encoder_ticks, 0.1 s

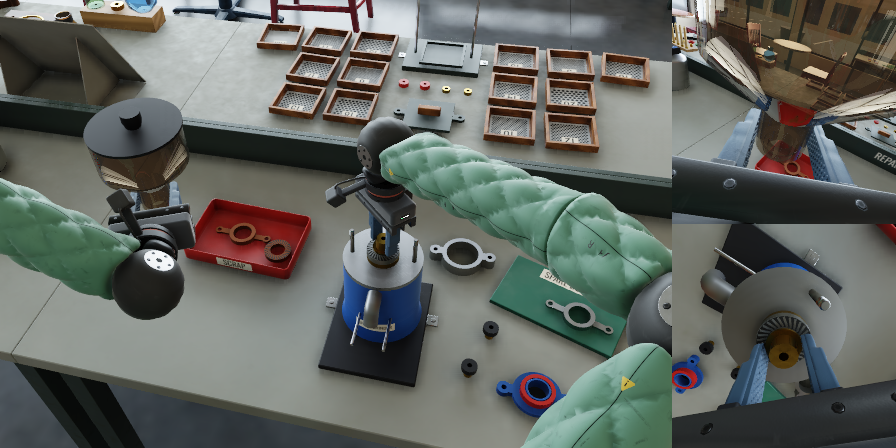R joints 121 33 -121 97 -66 75 95, 814 -145 211, 0 0 -100, 66 75 0, 35. L joints 133 36 -121 137 -137 109 -59, 669 179 371, 86 48 -16, 49 -87 0, 47. Torso joints 505. Base. Camera 102 -318 1016, 65 24 -72, 31 -95 -4
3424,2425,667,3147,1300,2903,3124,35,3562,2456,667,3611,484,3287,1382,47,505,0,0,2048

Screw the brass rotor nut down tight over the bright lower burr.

3395,2438,709,3147,1273,2929,2823,35,3562,2456,667,3611,483,3287,1382,37,505,0,0,2048
